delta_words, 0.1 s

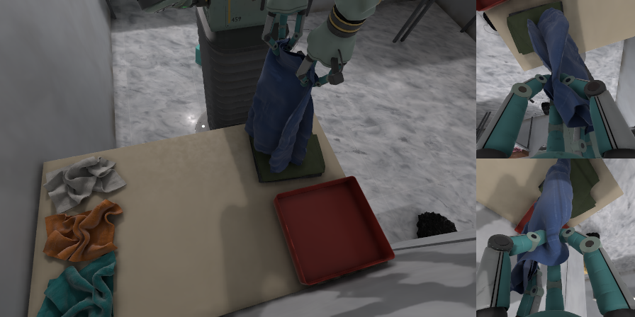R 140 411 523, 14 96 -26, 89 -1 45, 7, tips 0 -20 143, 11 -2 146, -3 -2 146. L 192 411 417, -5 99 11, -89 0 -45, 2, tips 0 10 147, 6 -6 148, -8 -4 148. Base. Camera 897, 4 90 44, 100 -5 0

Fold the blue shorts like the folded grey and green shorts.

R left 5 down 3 away 4 cw 6 tipleft 1 open 20t500518491i464488471m532485470 L left 16 down 2 near 2 cw 6 open 36t500471481i466522467m534519470 B500500500
